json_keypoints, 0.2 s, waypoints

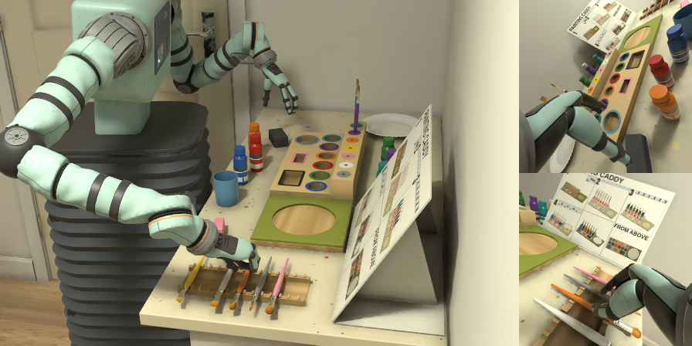R 307 -489 53, 8 44 -90, 99 -16 1, 10, tips 12 23 105, 13 56 106, 6 37 62. L 351 185 120, 0 0 -100, -77 63 0, 80, tips 12 7 104, 18 -85 105, 3 -85 105. Base. Camera 426 -1572 780, -7 90 -44, 100 6 -3
{"right": {"points": [297.6, -542.1, 160.8, 292.0, -487.1, 53.3, 322.1, -491.9, 53.6], "thumb": [12.4, 23.2, 105.0], "index": [12.7, 55.9, 105.6], "middle": [5.6, 36.6, 62.2]}, "left": {"points": [351.1, 185.3, 240.0, 312.4, 216.8, 120.1, 389.5, 153.7, 120.0], "thumb": [12.4, 7.0, 104.3], "index": [17.5, -85.4, 105.5], "middle": [3.1, -85.2, 105.4]}, "base": [0.0, 0.0, 0.000]}

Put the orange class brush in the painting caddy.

{"right": {"points": [298.3, -541.7, 156.0, 292.1, -486.7, 48.5, 321.8, -491.6, 48.5], "thumb": [12.4, 23.3, 105.0], "index": [12.6, 55.7, 105.6], "middle": [5.6, 36.3, 61.7]}, "left": {"points": [350.7, 185.5, 240.1, 312.2, 216.9, 120.1, 389.0, 154.1, 120.1], "thumb": [12.5, 6.9, 104.4], "index": [17.5, -85.3, 105.6], "middle": [3.1, -85.4, 105.4]}, "base": [0.1, 0.2, 0.000]}
